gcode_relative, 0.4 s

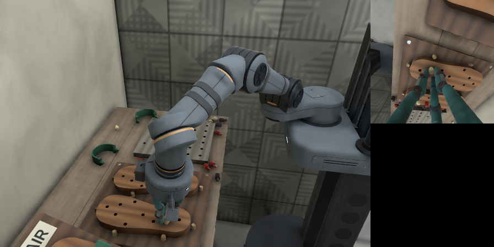R 480 426 49, 13 -19 -97, 51 85 -10, 19. Camera 339 926 648, 15 -83 -54, -98 -17 0

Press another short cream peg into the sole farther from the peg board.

G91 G1 X0.0 Y0.0 Z-10.8 A0.0 B0.0 C0.0 S10.9
